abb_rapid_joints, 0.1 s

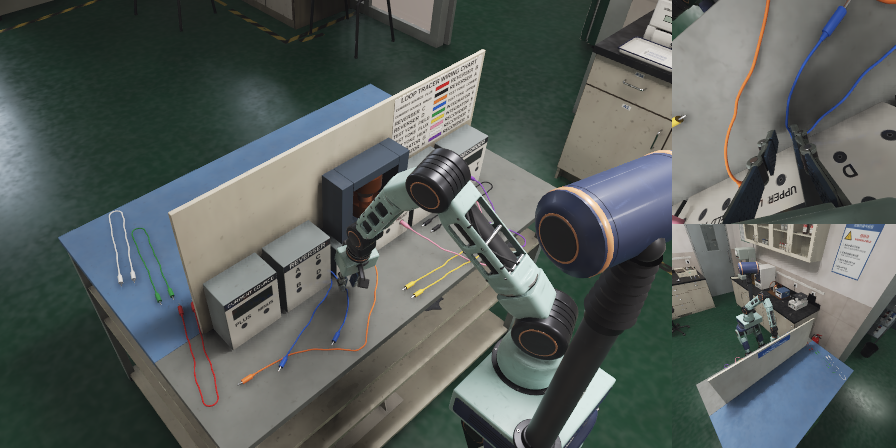R joints -18 41 -14 113 12 13 15, 548 27 864, 26 -8 -96, 30 95 0, 24. Torso joints 399. Base. Camera -171 751 2096, 52 -49 -70, -68 -73 0
MoveAbsJ [-18.1,40.7,-14.3,113.0,11.5,12.8,14.8], vmax, fine, tool0;
g_MoveTo 23.7;
Set_torso [398.8];
Set_base [0.0,0.0,0.0];

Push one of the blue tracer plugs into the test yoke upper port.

MoveAbsJ [-20.4,34.8,-17.2,113.3,10.2,18.8,15.6], vmax, fine, tool0;
Set_base [0.0,0.1,0.0];
